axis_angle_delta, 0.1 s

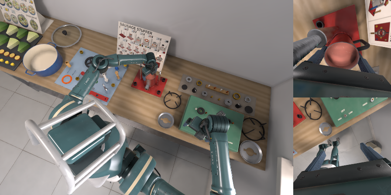R 356 -323 384, 0 0 -100, 0 -100 0, 110. L 595 115 127, 1 -1 -100, 97 -26 1, 92. Base. Camera 135 -178 1081, 30 20 -93, 60 -80 2

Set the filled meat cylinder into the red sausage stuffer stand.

right position: -0.1 0.0 0.0
left position: -0.1 -0.1 0.1; gripper: 10.6
base: 0.0 0.0 0.0
